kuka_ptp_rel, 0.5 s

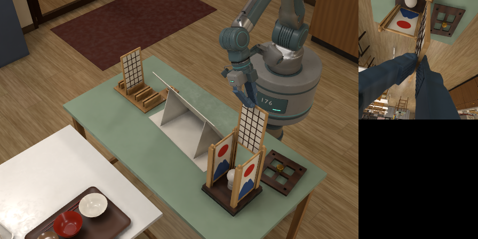R joints 11 16 99 29 65 -92, 561 6 440, 14 42 -90, -93 36 2, 4. Torso joints 282. Base. Camera 1639 244 1467, -63 -31 -71, -43 90 -1

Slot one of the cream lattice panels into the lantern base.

PTP_REL {A1 -0.06, A2 5.73, A3 7.10, A4 4.12, A5 -11.05, A6 -7.71}
GRIP(0.0)
